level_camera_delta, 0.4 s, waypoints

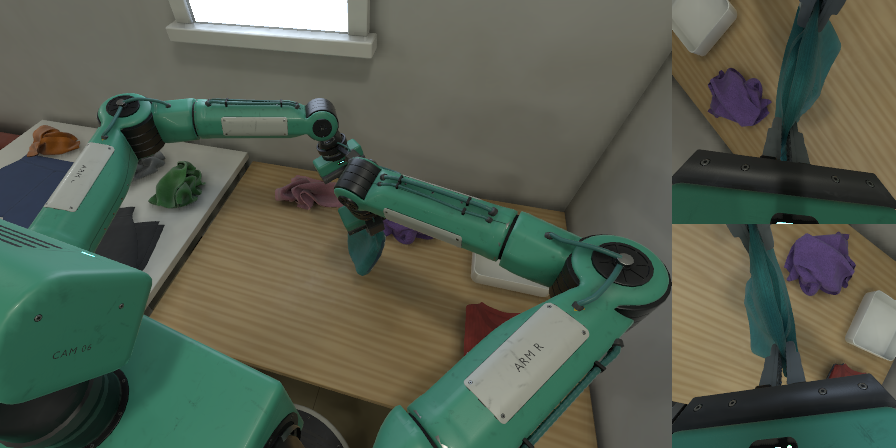R 54 629 503, 17 95 27, 92 -25 29, 7. L 10 630 625, 31 94 -11, -89 25 -39, 8. Base. Camera 871, -4 77 64, 100 5 0

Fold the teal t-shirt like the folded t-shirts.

R500500500500500500499 L500500500500500500498 B494511375
